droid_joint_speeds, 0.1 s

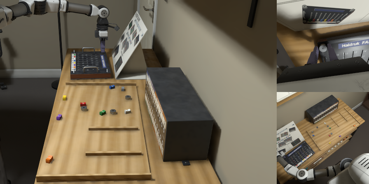R joints -74 95 106 56 77 80 7, 692 492 852, 0 0 -100, 22 -97 0, 31. Torso joints 627. Base. Camera 874 -1287 1462, 2 89 -45, 100 0 5

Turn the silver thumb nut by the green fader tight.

[0.07, 0.16, 0.32, -0.02, -0.30, -0.13, -2.17, 0.72, -0.002, 0.000, 0.000, 0.00]
